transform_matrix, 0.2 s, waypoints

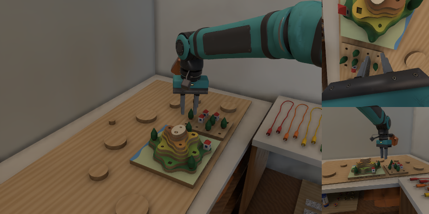R 780 -108 54, 0 1 -100, 59 81 0, 30. Camera 184 407 503, 73 -49 -49, -56 -83 -1
matrix: -0.808 0.590 0.000 0.780 0.590 0.808 0.006 -0.108 0.003 0.005 -1.000 0.054; gripper: 0.030

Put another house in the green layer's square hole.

matrix: -0.528 0.849 -0.005 0.786 0.849 0.528 0.000 -0.163 0.003 -0.004 -1.000 0.043
